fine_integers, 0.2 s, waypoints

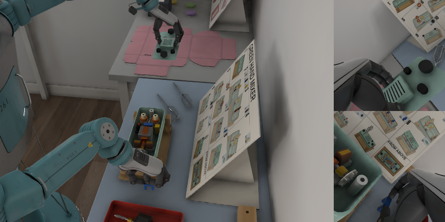R 561 -240 43, 0 0 -100, 99 -12 0, 11, tips 18 28 107, 18 64 108, 7 44 68. L 623 340 146, 1 -3 -100, -99 17 -2, 41, tips 15 -19 124, 24 -75 125, 6 -75 125. Base. Camera 603 -784 768, 1 76 -65, 100 -2 -1
56071,-23959,4305,-23512,-20797,-2,1111,1794,2786,10696,1769,6426,10827,654,4370,6849,62335,33978,14624,20202,-23959,438,4140,1541,-1900,12418,2406,-7535,12549,647,-7545,12548,0,0,0

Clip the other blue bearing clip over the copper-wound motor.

56002,-23627,9068,-23523,-20789,18,0,1800,3684,10298,1882,5587,10466,653,4365,6847,62321,33986,14668,20205,-23959,441,2679,1883,-5798,11020,2200,-5531,12050,563,-5550,11852,-12,4,1
